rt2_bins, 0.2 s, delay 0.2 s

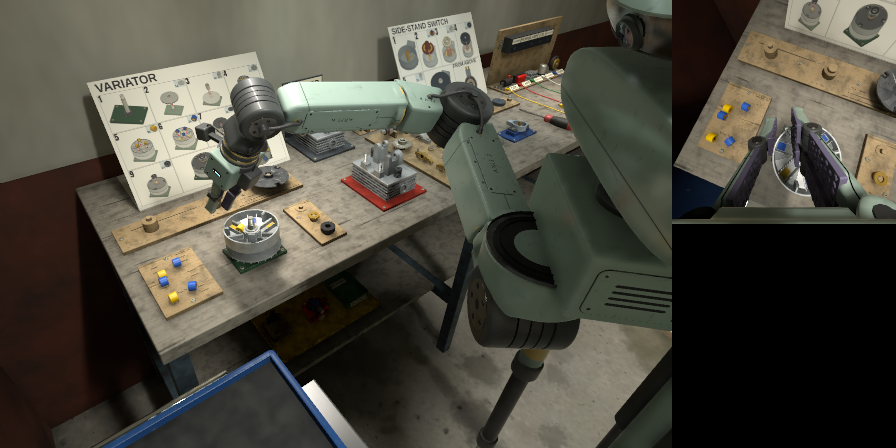R 735 -203 980, 47 -18 -86, -37 -93 0, 17. Base. Camera 405 413 1449, 13 -78 -62, -98 -18 2

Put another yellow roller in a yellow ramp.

0 150 152 122 127 127 101 157 128 128 128
